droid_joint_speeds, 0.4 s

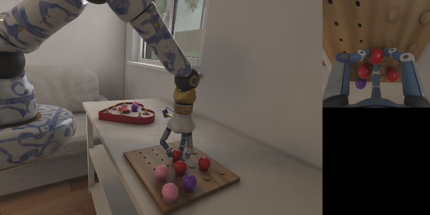R joints 36 51 30 92 -32 45 24, 553 -138 45, 0 1 -100, 96 -28 0, 34, tips 0 -26 146, 22 12 146, -21 12 146. Torso joints 534. Camera 287 -603 352, 36 89 -27, 93 -36 8

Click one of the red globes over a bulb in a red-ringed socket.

[0.05, -0.16, 0.07, 0.02, 0.09, 0.14, -0.07, 0.86, 0.000, 0.000, 0.000, 0.000, 0.000, 0.000, 0.000, 0.000, 0.000, 0.000]
